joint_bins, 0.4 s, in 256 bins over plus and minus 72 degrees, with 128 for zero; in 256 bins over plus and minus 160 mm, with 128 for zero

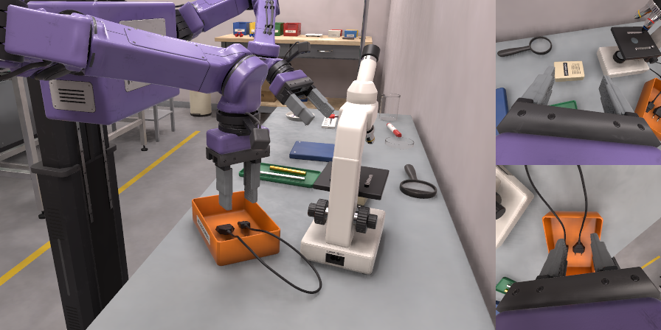R joints 116 64 56 117 -57 -91 -65, 447 -269 913, 0 0 -100, -64 -77 0, 40. L joints 123 42 49 130 18 52 83, 526 71 984, 75 -33 -58, -41 -91 0, 75. Torso joints 733. Base. Camera 659 -884 1226, -28 89 -36, 95 30 0

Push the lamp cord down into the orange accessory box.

116 119 134 96 132 129 63 110 128 128 128 128 128 128 128 203 128 128 128 128
